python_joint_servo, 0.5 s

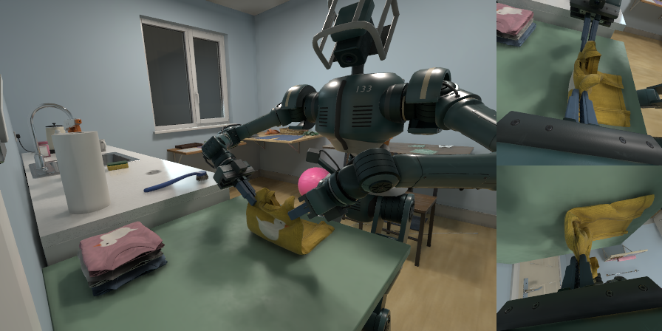R joints 59 47 -67 97 111 -57 -59, 469 -76 943, -1 79 -61, -100 -3 -3, 4. L joints 60 45 -68 98 -71 55 -55, 468 61 942, 1 -79 -61, -100 1 -2, 4. Torso joints 402. Base. Camera 897 369 1182, -66 -71 -23, -72 69 -5
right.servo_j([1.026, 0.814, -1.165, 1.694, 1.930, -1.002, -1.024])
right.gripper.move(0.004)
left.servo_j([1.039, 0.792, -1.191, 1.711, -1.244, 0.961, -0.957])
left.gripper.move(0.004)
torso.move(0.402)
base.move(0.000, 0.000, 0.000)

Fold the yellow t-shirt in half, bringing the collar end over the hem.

right.servo_j([1.072, 0.742, -1.181, 1.544, 1.973, -1.045, -0.788])
right.gripper.move(0.000)
left.servo_j([1.098, 0.731, -1.233, 1.563, -1.177, 0.984, -0.733])
